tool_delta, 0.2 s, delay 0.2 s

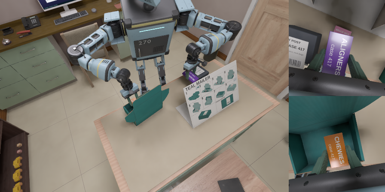R -144 785 549, 18 95 -26, -81 0 -58, 44. L 262 770 747, 6 100 -7, -79 0 -61, 57. Base. Camera 917, -8 79 60, 100 10 0

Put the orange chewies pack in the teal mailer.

R504499561502499498497 L463579500500510499497 B500500500
